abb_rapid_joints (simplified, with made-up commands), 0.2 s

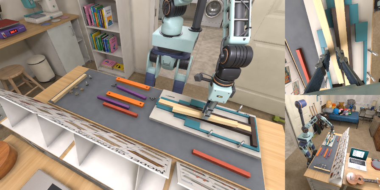R joints -48 49 -19 88 20 46 105, 486 319 111, 0 0 -100, -99 -10 0, 19. Torso joints 427. Base. Camera 951 230 610, -64 -31 -71, -42 91 -1
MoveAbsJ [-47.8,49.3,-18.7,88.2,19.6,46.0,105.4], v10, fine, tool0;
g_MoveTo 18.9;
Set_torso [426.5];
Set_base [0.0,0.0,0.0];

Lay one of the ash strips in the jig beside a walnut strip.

MoveAbsJ [-51.4,53.7,-19.6,81.3,21.2,48.7,114.1], v300, fine, tool0;
g_MoveTo 0.0;
Set_base [-0.1,0.0,0.0];
